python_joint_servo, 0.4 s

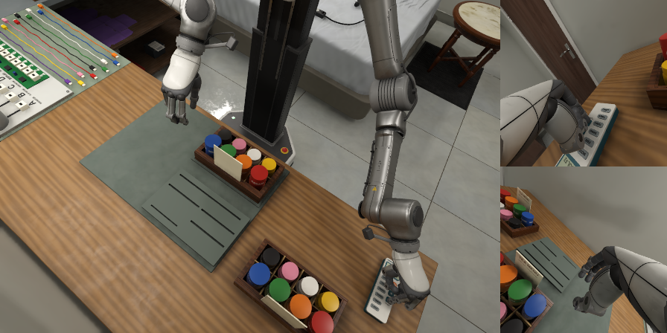R joints 84 26 -99 118 36 -79 112, 535 93 233, 1 0 -100, 98 20 1, 39, tips 14 23 134, 26 79 135, 6 79 135, -11 43 71. L joints 5 42 0 57 -8 -26 70, 545 782 31, 28 20 -94, -58 -74 -33, 0, tips 22 -47 87, 19 -53 135, 6 -47 81, -11 -44 72. Torso joints 860. Base. Camera 858 465 770, -47 -24 -85, -59 80 10
right.servo_j([1.463, 0.448, -1.726, 2.062, 0.627, -1.380, 1.951])
right.gripper.move(0.039)
right.move_thumb(0.014, 0.023, 0.134)
right.move_index(0.026, 0.079, 0.135)
right.move_middle(0.006, 0.079, 0.135)
right.move_ring(-0.011, 0.043, 0.071)
left.servo_j([0.087, 0.733, 0.007, 0.995, -0.141, -0.461, 1.230])
left.gripper.move(0.000)
left.move_thumb(0.022, -0.047, 0.087)
left.move_index(0.019, -0.053, 0.135)
left.move_middle(0.006, -0.047, 0.081)
left.move_ring(-0.011, -0.044, 0.072)
torso.move(0.860)
base.move(0.000, 0.000, 0.000)

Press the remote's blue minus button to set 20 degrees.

right.gripper.move(0.040)
left.servo_j([0.089, 0.729, 0.010, 0.987, -0.143, -0.457, 1.226])
left.move_thumb(0.023, -0.047, 0.087)
left.move_index(0.018, -0.052, 0.134)
